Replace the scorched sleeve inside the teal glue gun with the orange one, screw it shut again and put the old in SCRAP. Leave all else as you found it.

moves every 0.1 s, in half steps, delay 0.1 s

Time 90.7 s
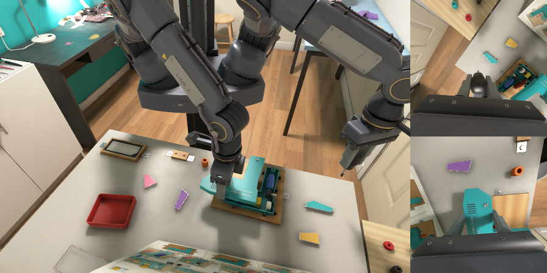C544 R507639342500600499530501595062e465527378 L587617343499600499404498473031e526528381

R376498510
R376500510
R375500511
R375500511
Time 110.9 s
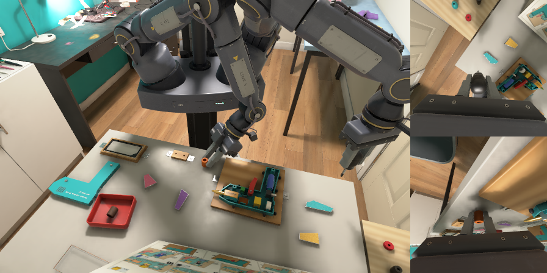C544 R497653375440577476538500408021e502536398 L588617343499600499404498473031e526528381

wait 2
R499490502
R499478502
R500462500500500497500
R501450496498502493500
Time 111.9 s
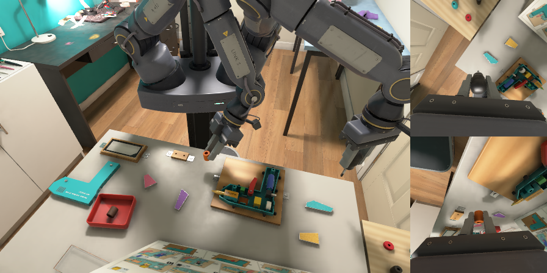C544 R500641371453585475534491406021e494523401 L587617343499600499404498473031e526528381

R538482448493518434500e458454515
R541484448496520431500e452466496
R542488446499520430500e442480470
R541490448501520430500
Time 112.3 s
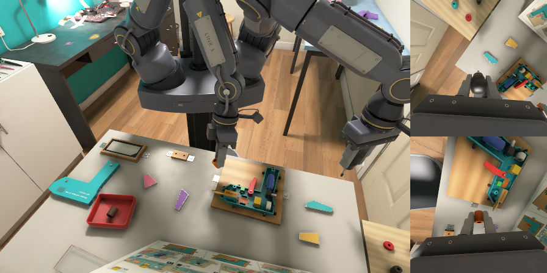C544 R508637360494597475512476404021e486513405 L588617343499600499404498473031e526528381

R539492447504520430500
R539494450507518429500
R538496451509516433500
R538496451512516433500
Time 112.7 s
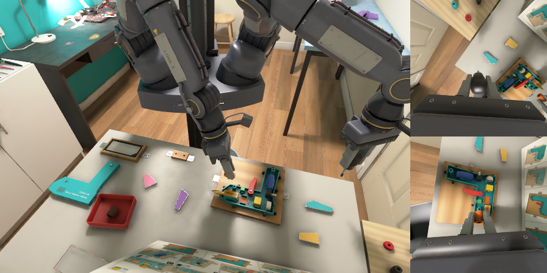C544 R516636349538589475486479403021e466515389 L587617343499600499404498473031e526528381

R536500457512514439500
R531504461512510446500
R522512472510508457500
R514520483505504474500
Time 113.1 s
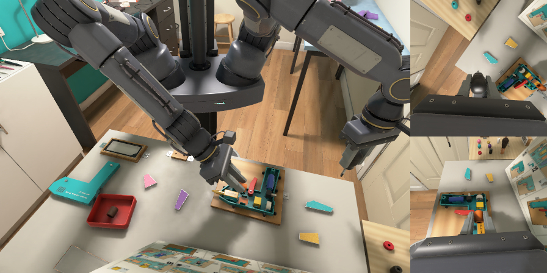C544 R523637339568570476471496404021e435536370 L587617343499600499404498473031e526528382

R508522496503502487500
R504520501
hold
hold
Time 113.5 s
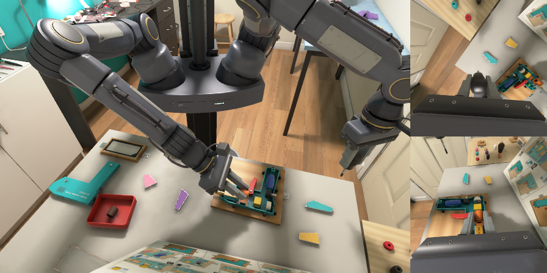C544 R524641338573564477470500405021e425550366 L587617343499600499404499473031e526528382

hold
R500500503
hold
R500502503
R500504503
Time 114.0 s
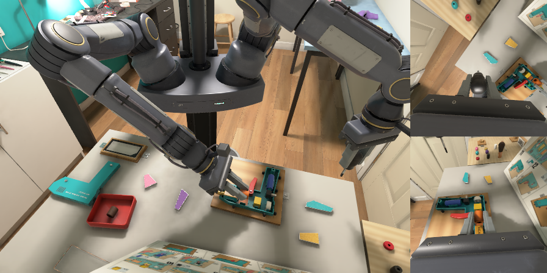C544 R524642338573564477470500405021e425551366 L587617343499600499404499473031e526528382

R499508502
R499512502
R500516503
R500516503
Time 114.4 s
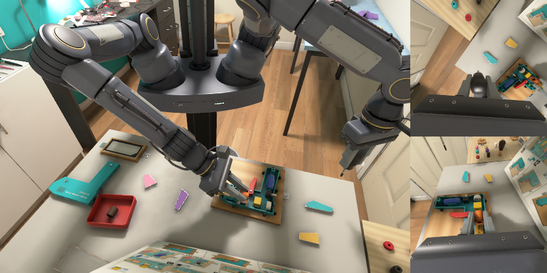C544 R524644338573564477470500405021e425552365 L587617343499600499404499473031e526528382

R500514500
R500512500
R499510502
hold
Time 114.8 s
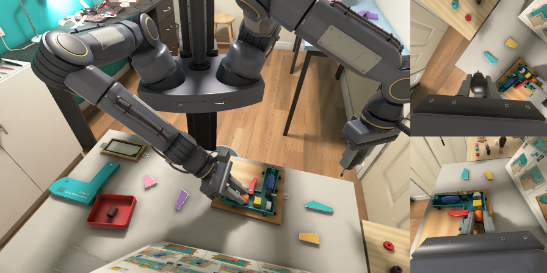C544 R524647338573564477470500405021e426555365 L587617343499600499404499473031e526528382

R499502502
R500500503500500500510
R499500502500500500503
hold
hold
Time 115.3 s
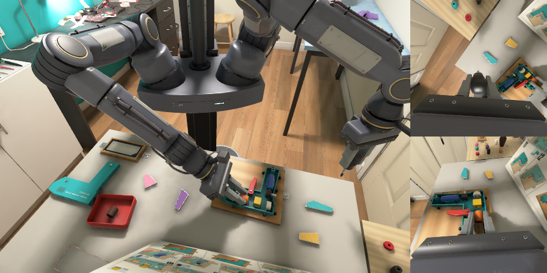C544 R524648338573564477470500405021e426556364 L587617343499600499404498473031e526528382

hold
hold
R500500503
hold
